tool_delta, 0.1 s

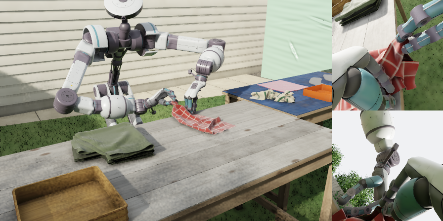R 38 514 1626, 68 8 -73, 41 -86 29, 0, tips 19 50 153, 31 61 154, 6 63 155. L 141 561 1602, 8 99 11, 60 -13 79, 5, tips 22 -45 153, 30 -70 154, 6 -71 154. Base. Camera 1383, -1 33 94, 100 2 0

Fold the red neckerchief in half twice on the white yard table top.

R480502498501502504500t505531486i497480491m501490495 L500500503500500500501t500501500i500497501m500500501 B500500500
